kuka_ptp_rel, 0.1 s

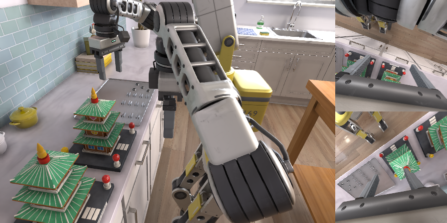R joints 125 11 -90 79 -57 102 -81, 396 2 1225, 1 0 -100, 46 89 0, 70. L joints 156 69 -98 128 -35 115 -110, 199 259 1233, 0 0 -100, 0 100 0, 110. Torso joints 438. Base. Camera 206 669 1516, -1 -84 -55, -100 -2 4

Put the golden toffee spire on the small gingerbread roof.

R: PTP_REL {A1 0.67, A2 2.51, A3 0.87, A4 4.53, A5 1.10, A6 -0.30, A7 2.33}
